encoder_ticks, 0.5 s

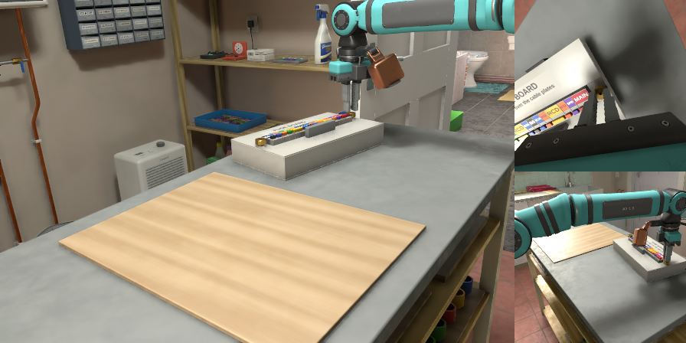R joints 6 24 70 0 86 -163, 892 -93 90, 1 0 -100, -41 -91 0, 13. Base. Camera 236 954 377, 65 -67 -35, -73 -68 -6
2121,2319,2839,2050,3027,199,13,0,0,2048

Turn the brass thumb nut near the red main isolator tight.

2120,2321,2846,2048,3025,700,13,0,0,2048
